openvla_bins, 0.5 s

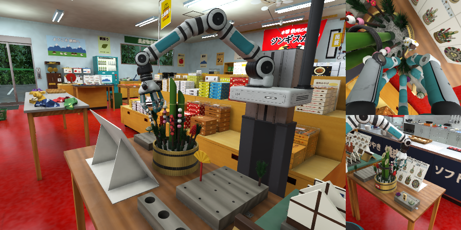R -97 -24 952, 20 97 12, -53 1 85, 34, tips 0 -24 146, 23 -7 146, 15 21 146, -16 20 145, -23 -8 146. Base. Camera 1190, 2 -98 -22

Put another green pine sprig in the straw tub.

130 135 128 128 128 128 31 128 128 128 128 127 129 128 128 128 129 128 128 127 129 128 128 128 128
